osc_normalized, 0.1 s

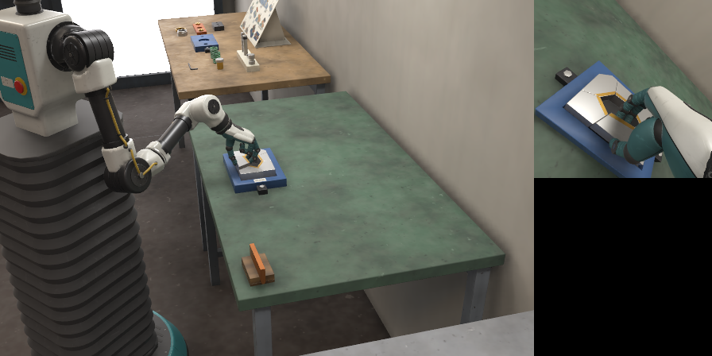R 393 -343 56, 0 0 -100, 83 -56 0, 30, tips 16 24 124, 24 69 125, 6 69 125, -10 42 56, -22 41 51. Base. Camera -933 -1413 918, 71 52 -48, 58 -82 -3

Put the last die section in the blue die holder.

[-0.002, 0.003, -0.015, 0.000, 0.000, 0.000, 0.69, 0.000, 0.000, 0.000, 0.000, 0.000, 0.000, 0.000, 0.000, 0.000, 0.000, 0.000, 0.000, 0.000, 0.000, 0.000, 0.000, 0.000, 0.000]
